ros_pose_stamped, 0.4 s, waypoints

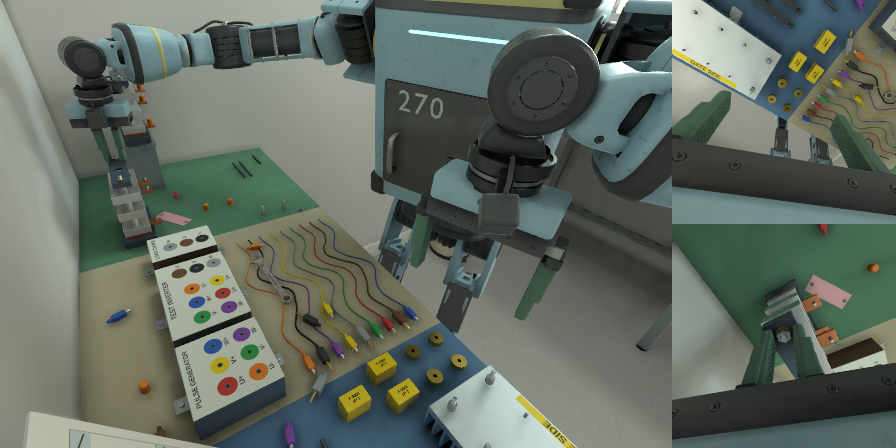R 436 -633 183, 0 0 -100, -82 57 0, 21. L 393 180 268, 0 0 -100, 0 -100 0, 110. Base. Camera 712 235 529, -66 -50 -56, -63 78 4
right_pose: {position: {x: 0.4360, y: -0.6325, z: 0.1829}, orientation: {x: -0.464, y: 0.886, z: 0.000, w: 0.002}}
right_gripper: {position: 0.0209}
left_pose: {position: {x: 0.3930, y: 0.1797, z: 0.2678}, orientation: {x: 1.000, y: 0.000, z: 0.000, w: 0.000}}
left_gripper: {position: 0.1100}
base: {forward: 0.0000, left: 0.0000, turn_left: 0.000}

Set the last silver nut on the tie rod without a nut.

right_pose: {position: {x: 0.4239, y: -0.6259, z: 0.2038}, orientation: {x: -0.475, y: 0.880, z: 0.000, w: 0.001}}
right_gripper: {position: 0.0249}
